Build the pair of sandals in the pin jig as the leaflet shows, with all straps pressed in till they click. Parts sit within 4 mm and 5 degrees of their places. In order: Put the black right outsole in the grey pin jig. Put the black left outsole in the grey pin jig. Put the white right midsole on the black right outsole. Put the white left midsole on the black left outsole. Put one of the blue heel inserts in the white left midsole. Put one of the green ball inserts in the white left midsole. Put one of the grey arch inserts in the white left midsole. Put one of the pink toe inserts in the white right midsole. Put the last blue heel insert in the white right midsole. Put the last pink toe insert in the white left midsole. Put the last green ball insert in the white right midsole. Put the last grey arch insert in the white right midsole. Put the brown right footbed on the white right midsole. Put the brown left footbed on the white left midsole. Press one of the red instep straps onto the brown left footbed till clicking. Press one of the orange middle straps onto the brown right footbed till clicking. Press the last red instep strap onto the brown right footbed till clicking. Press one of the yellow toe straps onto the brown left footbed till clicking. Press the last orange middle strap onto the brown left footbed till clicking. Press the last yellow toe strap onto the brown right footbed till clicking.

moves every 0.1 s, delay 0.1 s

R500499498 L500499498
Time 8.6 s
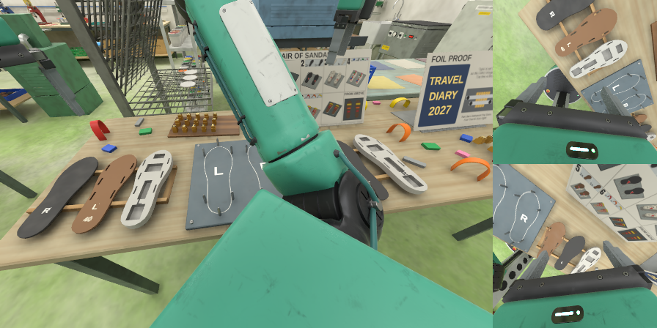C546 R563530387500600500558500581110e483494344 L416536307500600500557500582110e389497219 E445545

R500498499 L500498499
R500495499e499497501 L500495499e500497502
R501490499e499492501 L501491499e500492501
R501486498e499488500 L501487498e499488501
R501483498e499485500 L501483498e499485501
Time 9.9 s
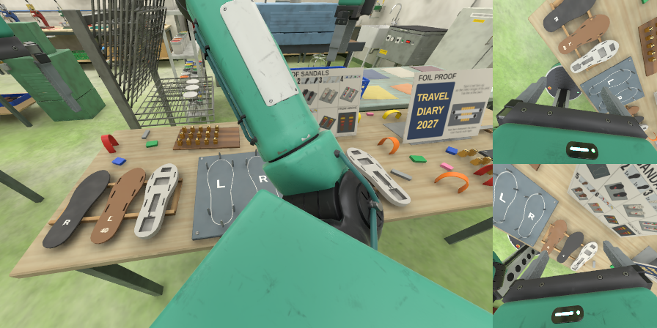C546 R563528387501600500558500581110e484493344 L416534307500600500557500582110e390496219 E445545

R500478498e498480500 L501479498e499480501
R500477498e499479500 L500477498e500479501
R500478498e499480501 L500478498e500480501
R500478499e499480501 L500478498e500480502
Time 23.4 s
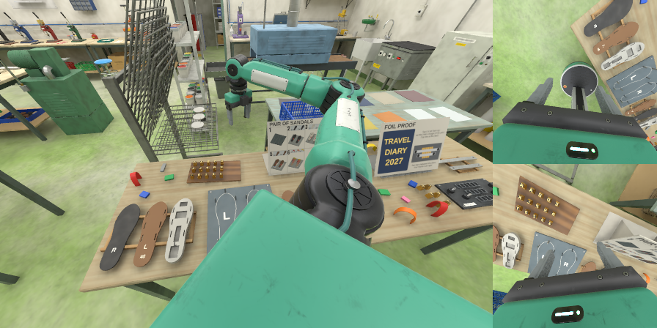C546 R488600417501600500577499564086e573555375 L389574260500600501559499581086e368518171 E445545

R450517454499507501500 L476546454500501500500e499533454
R450516455499507500500 L476546454e503533454
R450516455500507500500 L476546454e507532455
R451516455500506500500 L476546456e510530457
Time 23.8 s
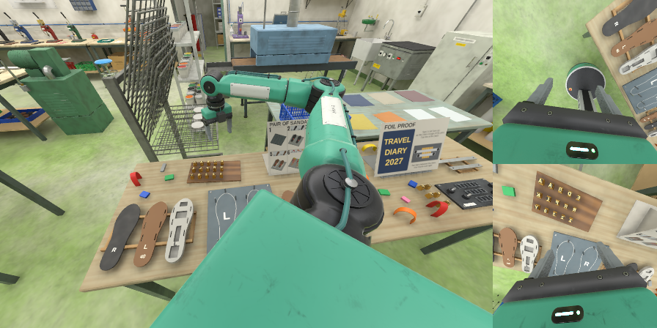C546 R467608399501600500583500555086e561555380 L379595241500600501560499580086e368532151 E445545

R451516455500506501500 L476546457
R451517455500507501500 L478548459499501500500
R452516457500507501500e449504505 L480547463
R452516457499507500500e445504503 L485542471
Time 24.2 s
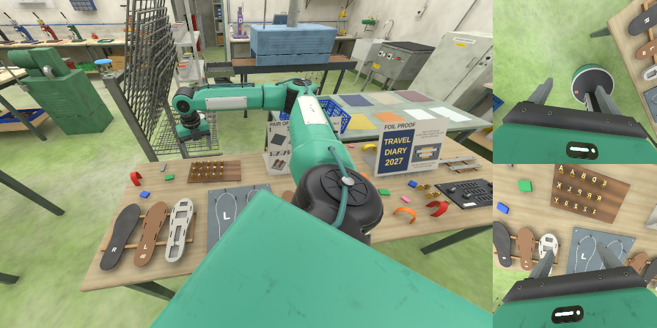C546 R447615380500600500588500547086e543557384 L369615224501600500561500580086e373545133 E445545

R451516456499507500500e442504500 L489536479
R451516456500507500500e442506495 L494525488e502508497
R451517457500507501500e442507492 L498516494
R452517456500506501500 L501507498
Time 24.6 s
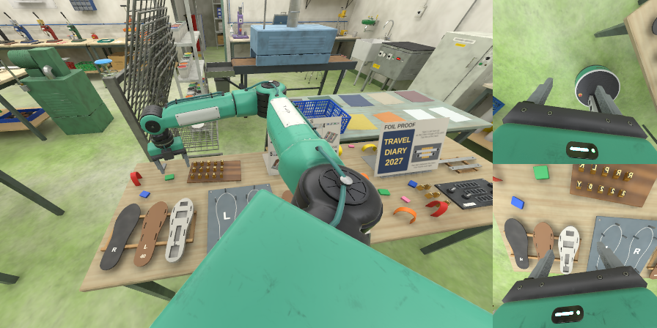C546 R426622362501600500593499538086e519558384 L365629216501600500561500579086e377551127 E445545

R452516456500506501500
R452515457500507500500
R452516457500507500500 L501499500
R452516457500507501500e443510471
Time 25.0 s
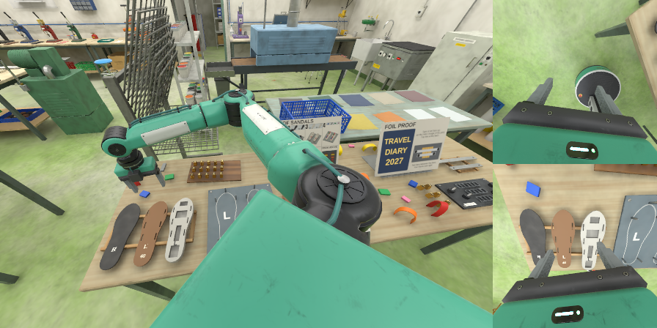C546 R405629344501600500596499528086e495562377 L365630216500600500561500580086e377551126 E445545

R451517456500507501500e445509467
R453517458500507501500
R454520458500506501500
R455523460500506501500
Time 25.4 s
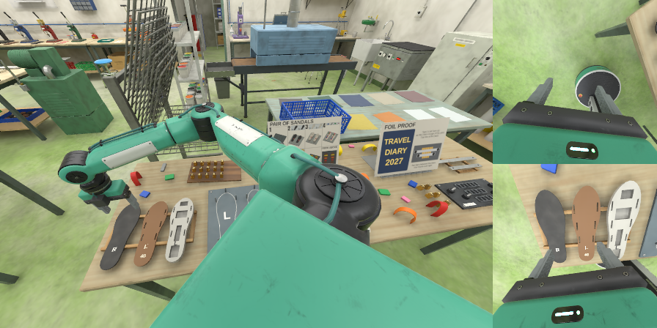C546 R384637325501600500598500518086e472567364 L365630216500600500561500580086e377552127 E445545

R460526464500506501500e459517455
R470529473500504501500
R481529484501502501500
R492525494
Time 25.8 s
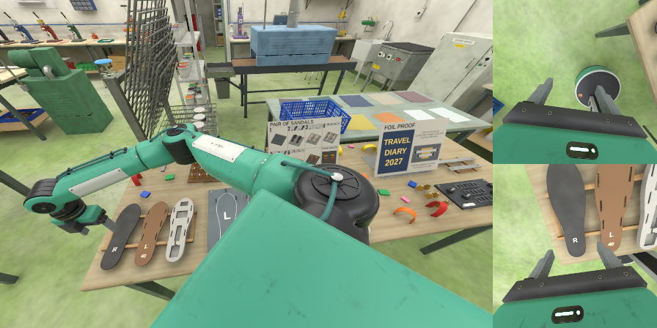C545 R369649312501600500599499511086e456575347 L365631216500600500561500580086e377552127 E445545

R499516500500501501500
R502508502
hold
hold
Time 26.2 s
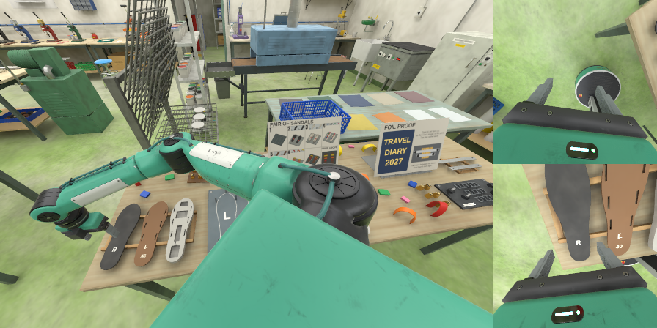C546 R367655311500600500599500510086e453580342 L365630216500600500561500580086e377552127 E445545

hold
hold
hold
R502499502 L503498501
R502499503
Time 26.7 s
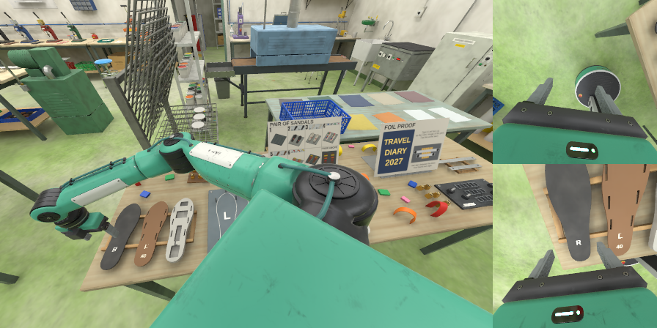C545 R367655311500600500599500510086e453580342 L365630216500600500561500580086e377552127 E445545

hold
hold
hold
R503508501
R504518503
